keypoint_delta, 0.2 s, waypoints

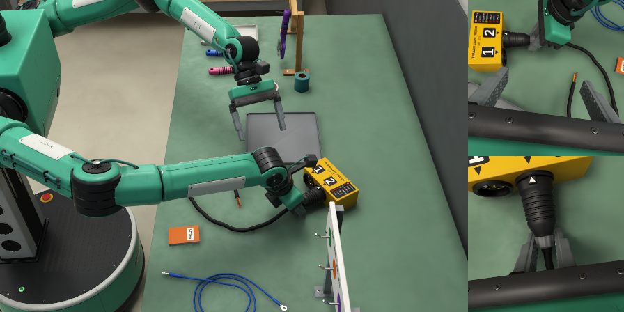R 124 1057 902, 37 90 21, 49 0 -87, 23. L 40 912 1030, 23 71 -67, -95 0 -33, 99. Camera 1075, -2 70 72, 100 3 0

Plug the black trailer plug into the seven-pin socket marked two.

R499500500513499480490499520 L500501500
